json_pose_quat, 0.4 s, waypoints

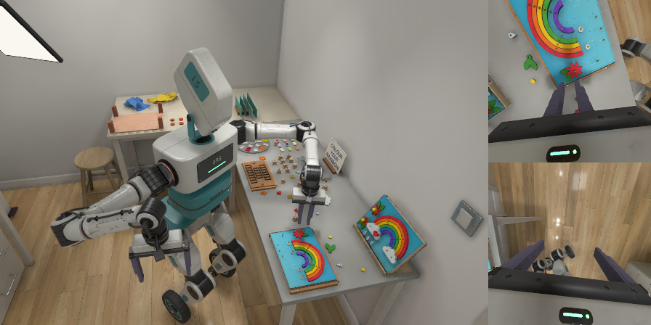R 330 -420 233, 0 0 -100, -64 -77 0, 128. L 481 176 84, 0 0 -100, -82 -57 0, 26. Base. Camera 859 -707 1064, -51 63 -59, 77 64 2
{"right": {"position": [0.330, -0.420, 0.233], "rotation": [0.001, -0.940, 0.342, 0.002], "gripper": 0.128}, "left": {"position": [0.481, 0.176, 0.084], "rotation": [0.001, -0.885, 0.466, -0.002], "gripper": 0.026}, "base": [0.000, 0.000, 0.000]}

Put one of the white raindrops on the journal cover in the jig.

{"left": {"position": [0.475, 0.322, 0.076], "rotation": [-0.001, -0.923, 0.385, -0.001]}}
